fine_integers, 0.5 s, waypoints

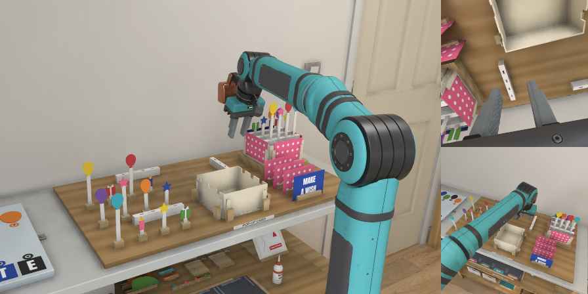R 561 -369 202, 29 -13 -95, 41 91 0, 34. Base. Camera -136 785 654, 51 -78 -35, -83 -56 4
56142,-36872,20189,5901,27663,-943,3385,0,0,0

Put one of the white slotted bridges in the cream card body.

66995,-46011,6261,6617,30715,55,3385,11,12,0
